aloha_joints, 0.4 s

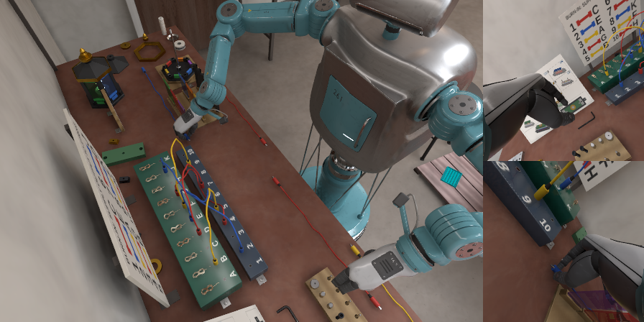R joints 87 52 -100 101 36 -64 64, 573 -309 16, 3 -26 -97, 100 -1 3, 1, tips 15 34 124, 17 55 126, 6 44 66. L joints 80 83 -55 114 78 -63 35, 508 376 246, 16 -16 -97, -99 1 -16, 9, tips 15 -30 124, 16 -64 125, 6 -43 74. Torso joints 288. Base. Camera 753 401 890, -28 -48 -83, -85 52 -2
[1.405, 1.449, -0.964, 1.992, 1.369, -1.091, 0.606, 0.09, 0.015, -0.030, 0.124, 0.016, -0.064, 0.125, 0.006, -0.043, 0.074, 1.514, 0.905, -1.741, 1.759, 0.622, -1.121, 1.109, 0.01, 0.015, 0.034, 0.124, 0.017, 0.055, 0.126, 0.006, 0.044, 0.066, 0.288, 0.000, 0.000, 0.000]

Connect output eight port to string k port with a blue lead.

[1.404, 1.449, -0.964, 1.993, 1.368, -1.090, 0.607, 0.09, 0.015, -0.030, 0.124, 0.015, -0.064, 0.125, 0.006, -0.043, 0.074, 1.629, 0.921, -1.711, 1.859, 0.706, -1.219, 1.099, 0.00, 0.017, 0.046, 0.120, 0.019, 0.043, 0.121, 0.006, 0.045, 0.062, 0.289, 0.000, 0.000, 0.000]
